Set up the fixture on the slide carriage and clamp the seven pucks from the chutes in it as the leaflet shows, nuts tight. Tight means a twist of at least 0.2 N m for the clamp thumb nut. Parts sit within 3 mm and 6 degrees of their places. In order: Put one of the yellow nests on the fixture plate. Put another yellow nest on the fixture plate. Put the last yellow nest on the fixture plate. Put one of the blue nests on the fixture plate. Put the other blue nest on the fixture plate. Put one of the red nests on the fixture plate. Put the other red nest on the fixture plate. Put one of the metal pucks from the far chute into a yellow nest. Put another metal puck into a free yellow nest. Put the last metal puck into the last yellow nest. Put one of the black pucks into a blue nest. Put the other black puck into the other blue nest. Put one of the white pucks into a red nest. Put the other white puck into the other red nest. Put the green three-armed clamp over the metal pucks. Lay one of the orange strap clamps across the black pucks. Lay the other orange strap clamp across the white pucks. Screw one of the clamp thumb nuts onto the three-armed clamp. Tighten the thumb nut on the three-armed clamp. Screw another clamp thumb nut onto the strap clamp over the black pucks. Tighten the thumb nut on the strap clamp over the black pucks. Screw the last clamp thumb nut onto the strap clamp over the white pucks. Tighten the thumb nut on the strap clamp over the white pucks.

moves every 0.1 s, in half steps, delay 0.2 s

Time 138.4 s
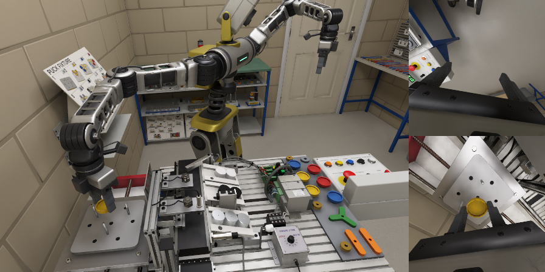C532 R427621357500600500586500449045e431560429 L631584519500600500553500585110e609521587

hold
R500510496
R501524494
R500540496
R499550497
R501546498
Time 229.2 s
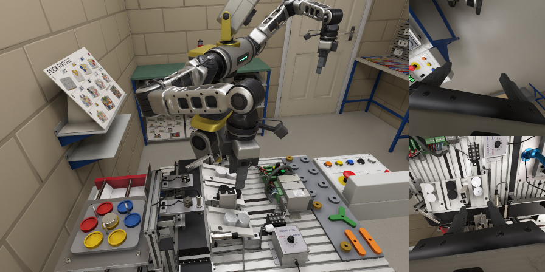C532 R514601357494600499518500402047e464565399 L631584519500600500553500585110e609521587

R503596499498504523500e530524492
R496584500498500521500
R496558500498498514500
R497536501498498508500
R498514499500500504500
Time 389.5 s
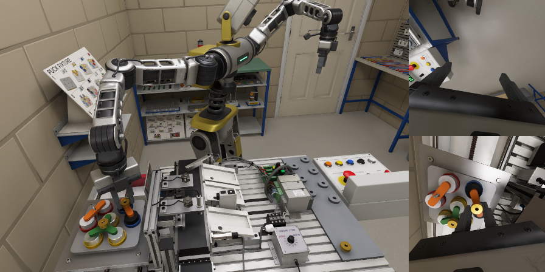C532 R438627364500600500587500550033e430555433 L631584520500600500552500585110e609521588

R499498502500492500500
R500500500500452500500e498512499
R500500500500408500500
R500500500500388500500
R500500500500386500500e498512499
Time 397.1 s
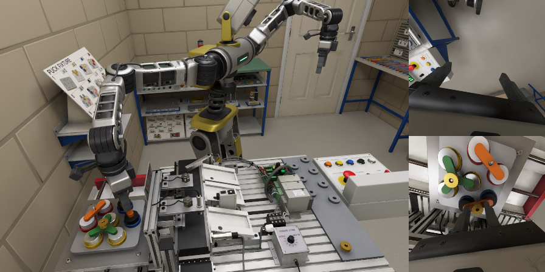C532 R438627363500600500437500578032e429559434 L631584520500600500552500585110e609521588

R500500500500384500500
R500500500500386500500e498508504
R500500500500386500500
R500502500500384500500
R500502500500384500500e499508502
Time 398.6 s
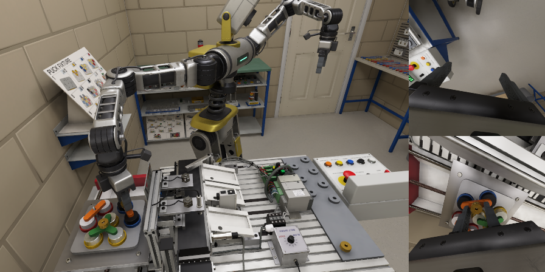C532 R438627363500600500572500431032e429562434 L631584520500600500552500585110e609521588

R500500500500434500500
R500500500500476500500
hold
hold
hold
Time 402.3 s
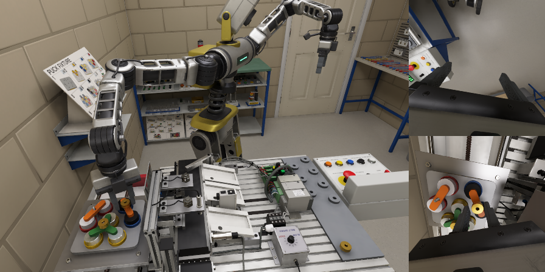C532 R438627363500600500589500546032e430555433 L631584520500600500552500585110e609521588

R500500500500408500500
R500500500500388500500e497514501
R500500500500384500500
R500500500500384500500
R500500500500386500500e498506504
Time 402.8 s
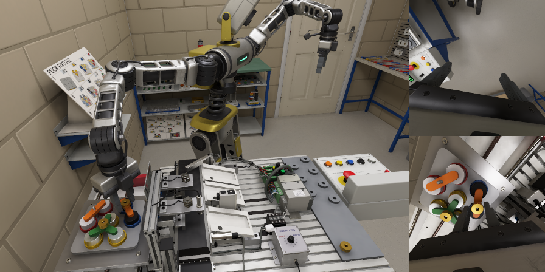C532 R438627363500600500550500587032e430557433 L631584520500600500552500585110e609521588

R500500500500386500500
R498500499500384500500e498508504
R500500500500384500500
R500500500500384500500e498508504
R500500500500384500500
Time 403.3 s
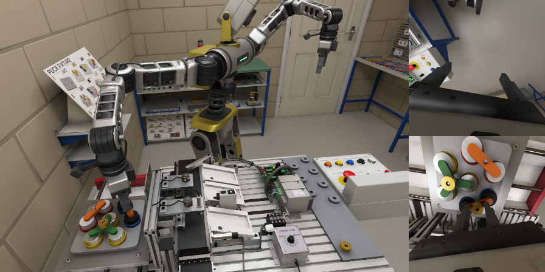C532 R438627363500600500456500590032e429559434 L631584520500600500552500585110e609521588

R500500500500386500500e498508504
R500500500500386500500
R500502500500384500500e499506502
R500502500500384500500
R500500500500384500500e499504502
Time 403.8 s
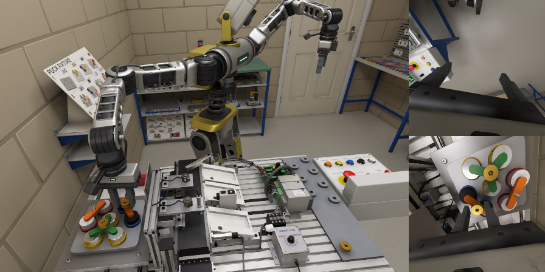C532 R438627363500600500400500502032e429560434 L631584520500600500552500585110e609521588

R500498500500386500500
R500500500500386500500e498510504
R500500500500384500500
R500500500500384500500
R500500500500384500500e499504502
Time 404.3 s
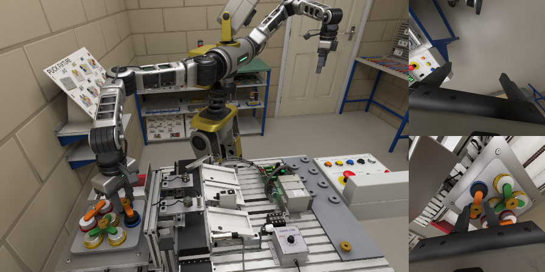C532 R438627363500600500462500408032e429562434 L631584520500600500552500585110e609521588

R500500500500384500500
R500500500500386500500
R500500500500386500500e500506496
R500500500500384500500
R500502500500392500483e500506500
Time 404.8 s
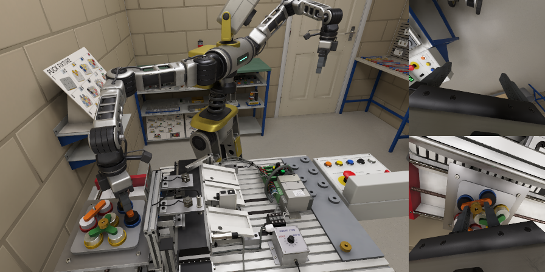C532 R438627363500600500565500424032e429562434 L631584520500600500552500585110e609521588

R500500500502434501500
R500498500500476500500
hold
hold
hold
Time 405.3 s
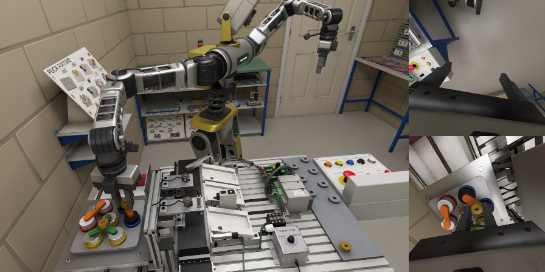C532 R438628363500600500599500487025e429563435 L631584519500600500552500585110e609521588

hold
hold
hold
R500496500
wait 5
R500496500500548500500
R500496500500598500500e500496500
R500496500500614500500
R500496500500614500500e500498500
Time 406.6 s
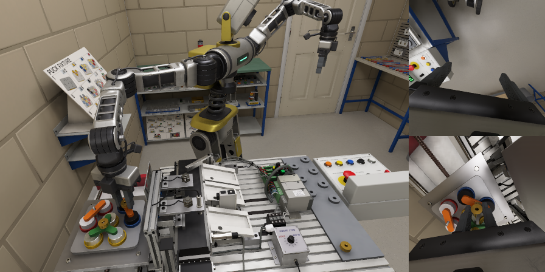C532 R438628363500600500593500463025e429563435 L631584519500600500552500585110e609521588

R500496500500616500500
R501496498500616500500e501496498
R501496498500616500500
R501496498500616500500e501496498
R502496496500614500500
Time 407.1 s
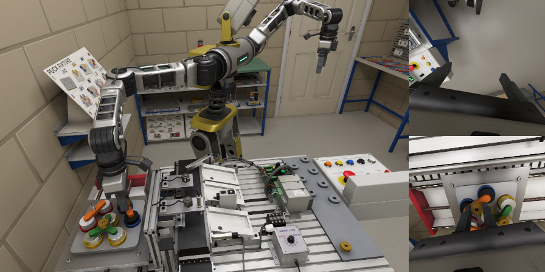C532 R438628364500600500510500401025e429562435 L631584520500600500552500585110e609521588

R502496496500614500500e502498496
R502496496500616500500
R500496496500616500500e502496496
R501496494498616499500
R501496494497616501500e500500500
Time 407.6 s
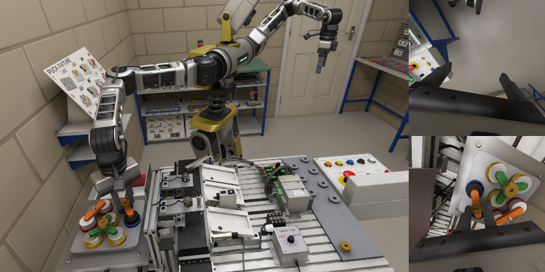C532 R438628364500600501416500445025e429561434 L631584520500600500552500585110e609521588

R501496494497616501500
R499496493497616501500
R498496495497614501500e501492498
R498496495499616502500
R498496495499616502500e501498498
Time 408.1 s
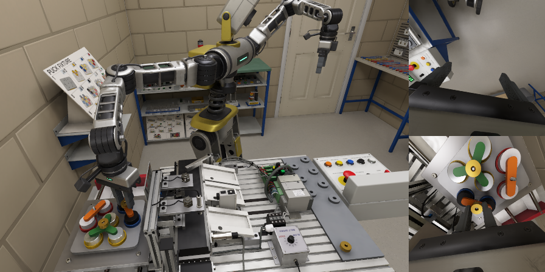C532 R438628364500600501413500549025e429560434 L631584520500600500552500585110e609521588

R496496494499616502500
R495496496499616502500
R495496496499616502500e502492496
R497496496499616502500
R497496496499616502500e502494496
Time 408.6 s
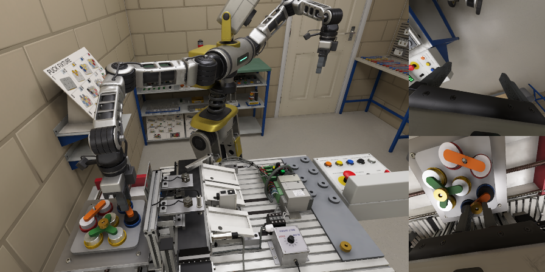C532 R438628364501600500492500600025e429558434 L631584520500600500552500585110e609521588

R496496498501616503500
R496496498499608502510
R496496498499566502507
R498496499500524500500
hold
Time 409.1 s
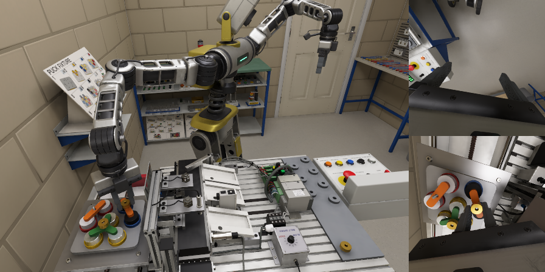C532 R438628364500600500587500550025e430555433 L631584520500600500552500585110e609521588

hold
R497498501
R497500501500490500500e498508499
R500502500500450500500e497514501
R500502500500408500500
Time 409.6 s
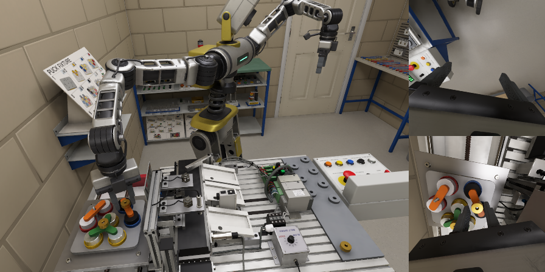C532 R438627363500600500589500546032e430555433 L631584520500600500552500585110e609521588

R500500500500390500500
R500498500500386500500e498506504
R500500500500384500500
R500500500500384500500e497510505
R500500500500384500500
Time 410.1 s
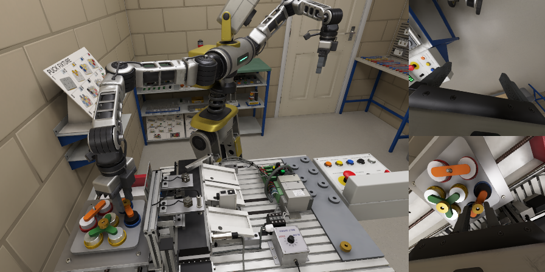C532 R438627363500600500519500598032e430557433 L631584520500600500552500585110e609521588

R500500500500384500500e498508504
R500500500500386500500
R500500500500386500500e498508504
R500500500500384500500
R500500500500384500500
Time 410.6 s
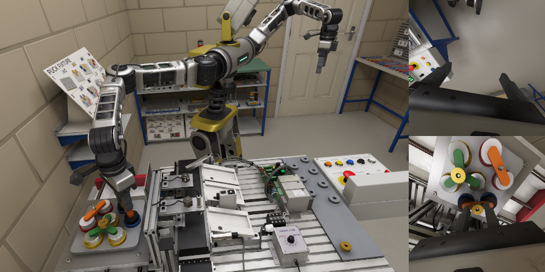C532 R438627363500600500422500562032e429559434 L631584520500600500552500585110e609521588

R500500500500384500500e498510504
R500500500498384499500
R500500500500386500500
R499500502500386500500e499502502
R500500500501384498500
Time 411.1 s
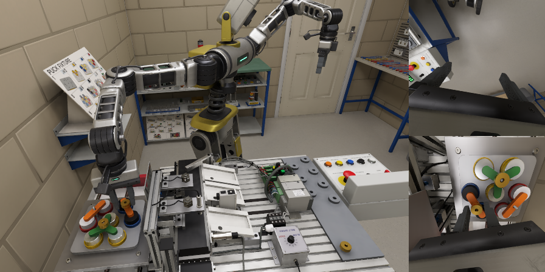C532 R438627363500600500409500459032e429561434 L631584520500600500552500585110e609521588

R500500500500384500500e499506502
R500500500500386500500
R500500500500386500500e499504502
R500500500500384500500
R500500500500384500500e499504502
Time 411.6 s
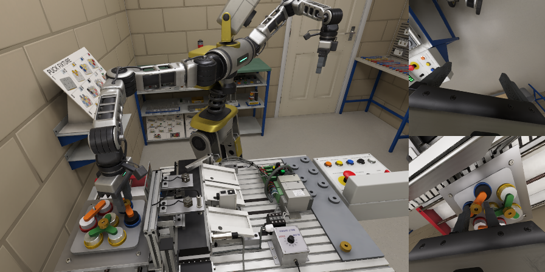C532 R438627363500600500493500400032e429562434 L631584520500600500552500585110e608521588

R500500500500384500500
R500500500500384500500e499506502
R500500500500386500500
R500500500500394500479
R500500500500432500500e500502500
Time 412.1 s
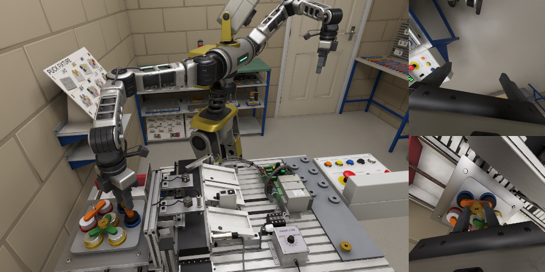C532 R438627363500600500586500449032e429563435 L631584520500600500552500585110e609521588

hold
hold
hold
hold
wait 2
R500502500
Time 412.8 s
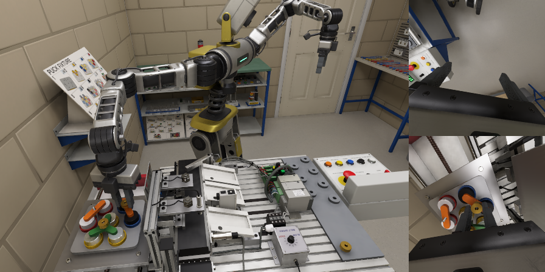C532 R438627363500600500599500487024e429563435 L631584520500600500552500585110e608521588

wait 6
R500502500500546500500
R500502500500594500500e501500498 Le502500501
R500502500500610500500
R500502500500610500500e500498500
R500502500500612500500
R501502498500612500500e500502500
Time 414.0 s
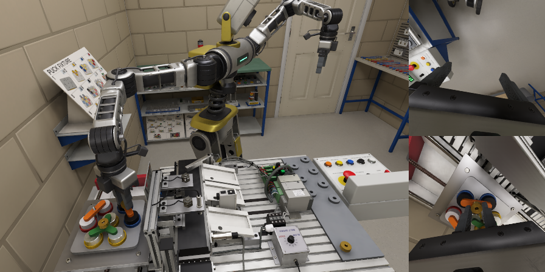C532 R438627363500600500583500445024e429563435 L631584520500600500552500585110e609521588

R501502498500612500500
R501502498500612500500
R502502496500612500500e502496496
R502502496500610500500
R502502496500610500500e501502498
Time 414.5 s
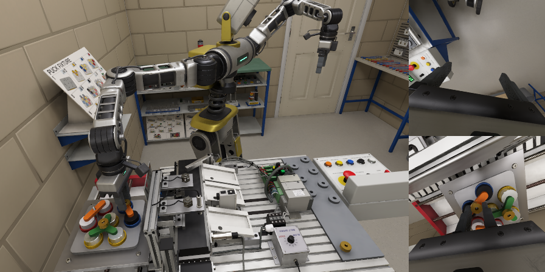C532 R438627364500600500493500400024e429561435 L631584520500600500552500585110e609521588

R503502495500612500500
R501502494498612499500
R501502494498612499500e501498498
R501502494498612499500
R499502493497612501500e500500500
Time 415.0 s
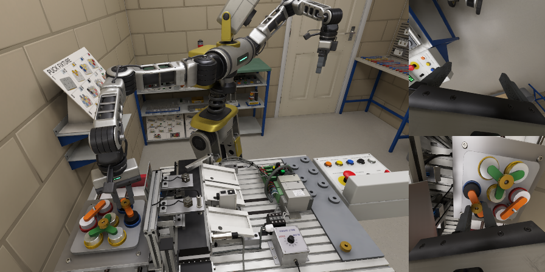C532 R438627364500600501406500466024e429560434 L631584520500600500552500585110e609521588

R499502493497612501500
R499502493497608501500
R496502494499590502500e502496496
R496502494499570502500
R496502494499560502500
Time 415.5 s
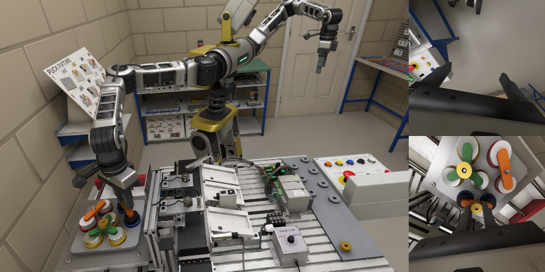C532 R438627364501600501423500564024e429559434 L631584520500600500552500585110e609521588

R496502494499560502500
R495502496499560502500e500500500
R497502496499560502500
R501502498500560500500
R502502496500554500500
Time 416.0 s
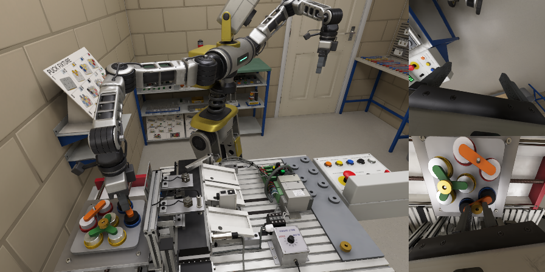C532 R438627364500600501467499594025e429559434 L631584520500600500552500585110e609521588

R502502496498532499500
R502502496498512499500
hold
hold
R502502496500502500511
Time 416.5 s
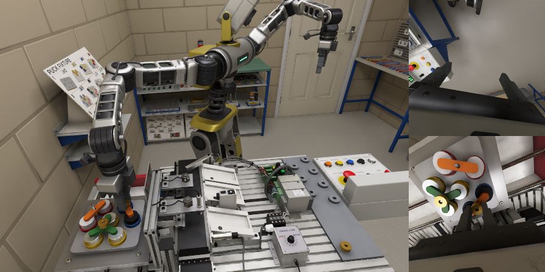C532 R438628364500600500508500600023e429557434 L631584520500600500552500585110e609521588

hold
hold
hold
hold
hold
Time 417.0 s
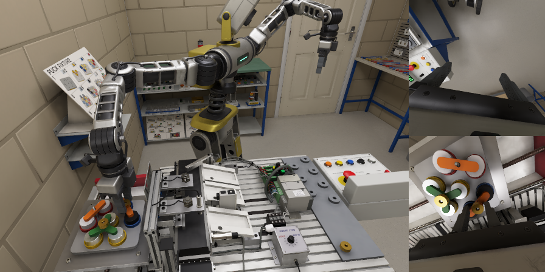C532 R438628363500600500509500600034e430557433 L631584519500600500552500585110e609521588

R500490500
R500474500e497502505
R500452500500496500500
R500436500500488500500
R499438502500468500500
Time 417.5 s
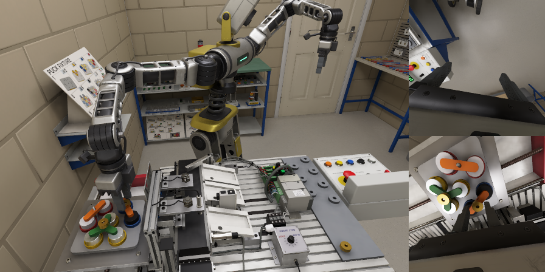C532 R438625363500600500510500600034e429557434 L631584520500600500552500585110e609521588

R500450500500448500500
R500458500500438500500
R500462500500438500500e500498500
R500462500500438500500
R500462500500438500500
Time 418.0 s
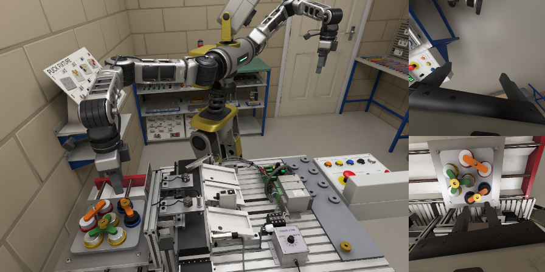C532 R438609364500600500469500595034e429553435 L631584520500600500552500585110e609521588

R500462500500438500500
R500464500500438500500
R500468500500444500500e502498496
R500472500500454500500e502502492
R501480498500468500500
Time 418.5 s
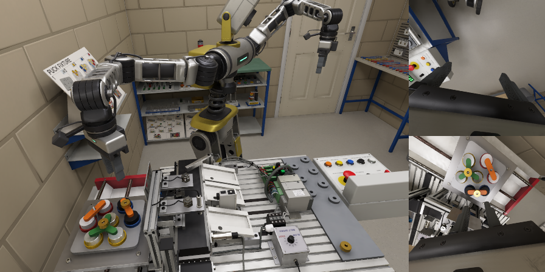C532 R438599364500600500421500562034e430552435 L631584520500600500552500585110e609521588

R500488500500480500500
R500496500500490500500
hold
hold
R500500500
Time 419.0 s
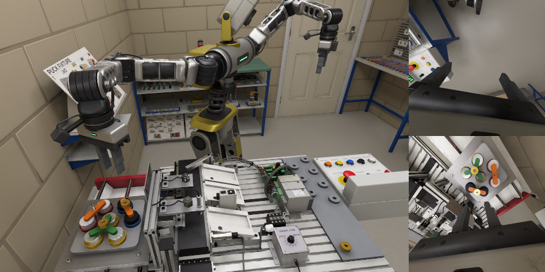C532 R438595363500600500410500543034e430551434 L631584520500600500552500585110e609521588

B500500501
B500500508
B500500522
R503500499 B500500538
L501500503 B500500551
R503500499 B500500561
B500500567
